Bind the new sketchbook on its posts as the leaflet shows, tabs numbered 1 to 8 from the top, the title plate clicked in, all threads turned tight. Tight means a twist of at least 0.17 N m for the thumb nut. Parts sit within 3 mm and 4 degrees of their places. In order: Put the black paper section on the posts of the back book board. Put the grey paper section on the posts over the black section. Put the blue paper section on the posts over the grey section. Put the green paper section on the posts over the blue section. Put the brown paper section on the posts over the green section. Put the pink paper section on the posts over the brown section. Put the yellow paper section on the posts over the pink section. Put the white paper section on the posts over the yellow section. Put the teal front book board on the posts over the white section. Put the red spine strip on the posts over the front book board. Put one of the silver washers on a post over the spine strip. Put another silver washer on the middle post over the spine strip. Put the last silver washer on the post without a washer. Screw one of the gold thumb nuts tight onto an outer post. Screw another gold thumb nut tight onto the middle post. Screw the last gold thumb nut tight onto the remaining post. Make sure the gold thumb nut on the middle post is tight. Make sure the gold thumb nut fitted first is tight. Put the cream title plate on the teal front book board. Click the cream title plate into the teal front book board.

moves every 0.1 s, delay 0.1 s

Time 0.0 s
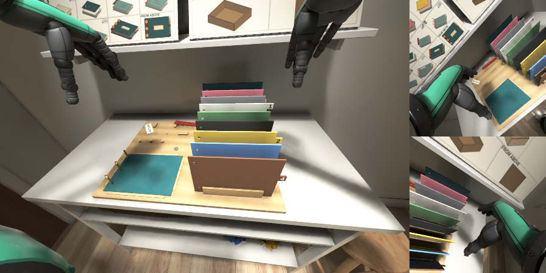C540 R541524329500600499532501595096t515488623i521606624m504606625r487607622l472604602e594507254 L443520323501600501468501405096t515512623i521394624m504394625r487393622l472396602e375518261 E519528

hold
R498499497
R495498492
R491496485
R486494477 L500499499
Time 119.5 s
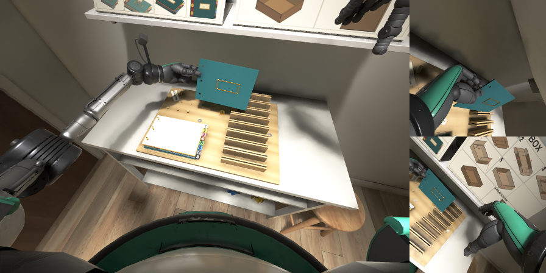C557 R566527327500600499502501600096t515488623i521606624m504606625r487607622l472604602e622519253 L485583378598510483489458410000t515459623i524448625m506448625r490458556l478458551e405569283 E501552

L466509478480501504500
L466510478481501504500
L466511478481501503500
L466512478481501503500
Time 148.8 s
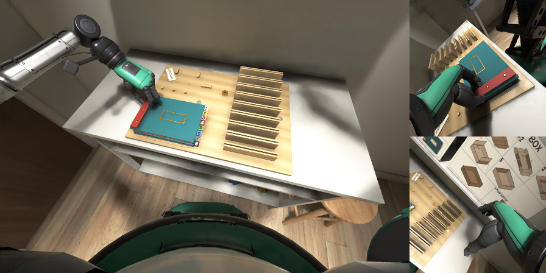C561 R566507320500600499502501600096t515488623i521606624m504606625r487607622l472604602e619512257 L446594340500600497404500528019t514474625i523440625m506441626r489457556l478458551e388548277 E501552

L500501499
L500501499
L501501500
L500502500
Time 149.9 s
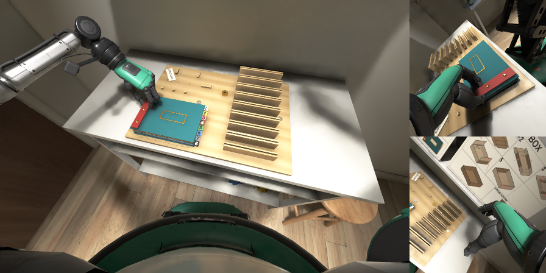C561 R566507320500600499502501600096t515488623i521606624m504606625r487607622l472604602e619512257 L446594339500600497404501528019t515474624i524440625m506441625r489457556l478458551e388548277 E501552

hold
L500502499
L500502500
hold
L500503500
L499505500
hold
Li498508498m500509497
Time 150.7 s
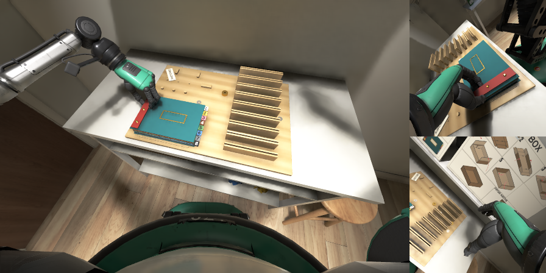C561 R566507320500600499502501600096t515488623i521606624m504606625r487607622l472604602e619512257 L446594340500600498404501528019t515475625i524440625m506441625r489457556l478458551e388548277 E501552

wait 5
L499503500499500500500
L499501500498500499500
L499499500
L500498500499500499500
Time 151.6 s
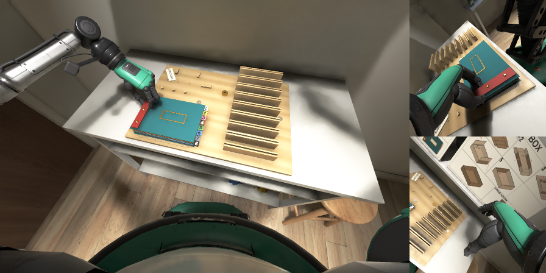C561 R566507320500600499502501600096t515488623i521606624m504606625r487607622l472604602e619512257 L446594340501600497404502528019t515474624i523440626m507441625r489457556l478458551e388548277 E501552

L500498500
hold
Lt501480495i499509497m499511495
hold
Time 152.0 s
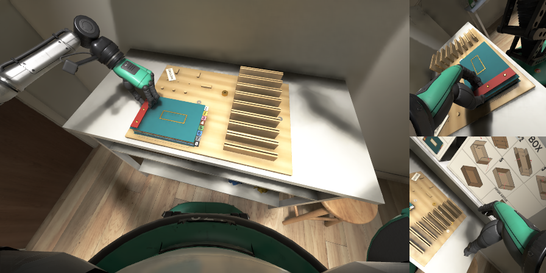C561 R566507320500600499502501600096t515488623i521606624m504606625r487607622l472604602e619512257 L446594340502600496404503528019t515474624i524439626m507441626r489457556l478458551e389548277 E501552

hold
hold
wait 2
L500500500499500500500
L500500500498499500500
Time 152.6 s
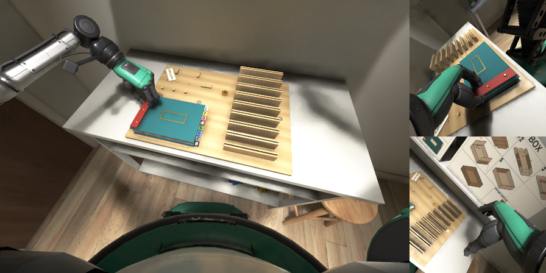C561 R566507320500600499502501600096t515488623i521606624m504606625r487607622l472604602e619512257 L446594340502600496404503528019t515474625i524440626m507441626r489457556l478458551e389548277 E501552

L500501500
hold
L500501499500500499500
L500501499
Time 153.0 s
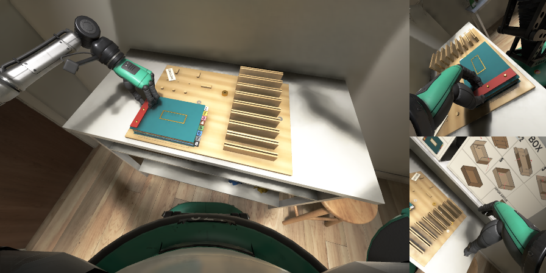C561 R566507320500600499502501600096t515488623i521606624m504606625r487607622l472604602e619512257 L446594340502600494404504527019t514474625i524440626m507441626r489457556l478458551e389548277 E501552

L500501500t503479494
L501502500
hold
L500501501
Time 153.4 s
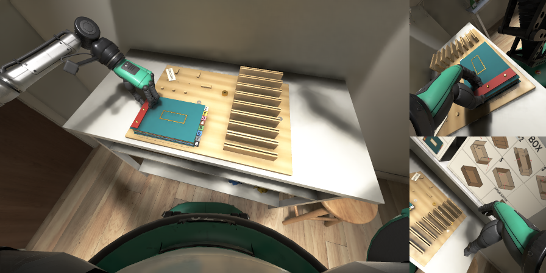C561 R566507320500600499502501600096t515488623i521606624m504606625r487607622l472604602e619512257 L446594340503600494404504527019t515474625i524440626m507441626r489457556l478458551e389548277 E501552

L499501501
L499502501
hold
L498502500
L498502499
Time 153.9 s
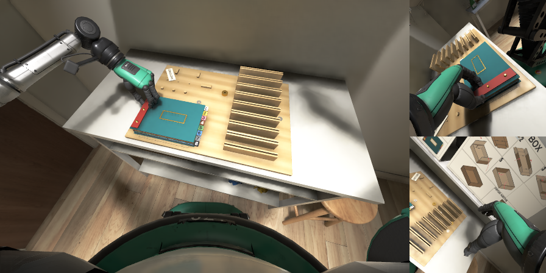C561 R566507320500600499502501600096t515488623i521606624m504606625r487607622l472604602e619512257 L446594340503600494404505527019t515474625i524440626m507441626r489457556l478458551e389549278 E501552

hold
L500502499
hold
L500502499
L501502499
L501502500
Li498509496m499509496
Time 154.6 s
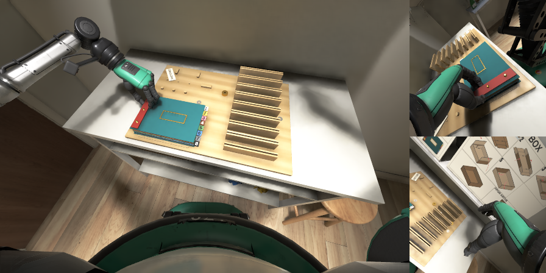C561 R566507320500600499502501600096t515488623i521606624m504606625r487607622l472604602e619512257 L446594340503600494404505527019t515474625i524440626m507441625r489457556l478458551e389549277 E501552

L500503500
L499504500
L499504500
hold
hold
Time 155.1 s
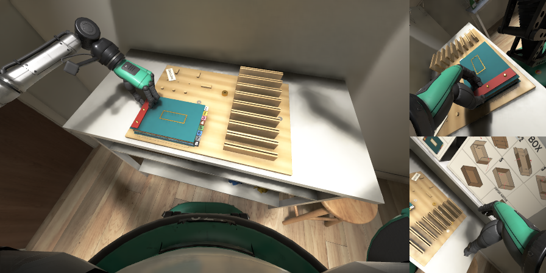C561 R566507320500600499502501600096t515488623i521606624m504606625r487607622l472604602e619512257 L446594340503600494404505527019t515474625i523440625m506441625r489457556l478458551e389549278 E501552

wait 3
L500503500499500501500
L500501500499500502500
L500499500499500502500
L500498500499500502500
hold
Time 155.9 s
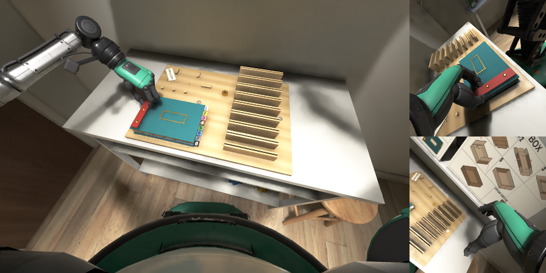C561 R566507320500600499502501600096t515488623i521606624m504606625r487607622l472604602e619512257 L446594340501600493404503527019t515474625i523440625m506441625r489457556l478458551e389548278 E501552

hold
hold
hold
L500499500
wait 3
L500500499500501500500t501479494e499496500
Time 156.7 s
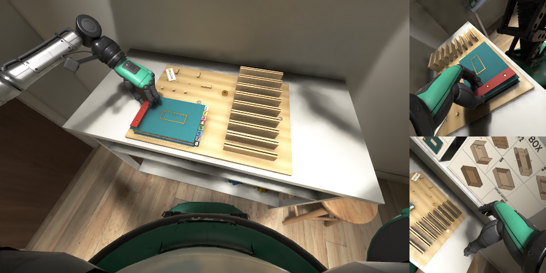C561 R566507320500600499502501600096t515488623i521606624m504606625r487607622l472604602e619512257 L446594340500600493404502527019t515474625i523440625m506441625r489457556l478458551e390548278 E501552

L500501499501501500500
L500501500502501499500
hold
hold
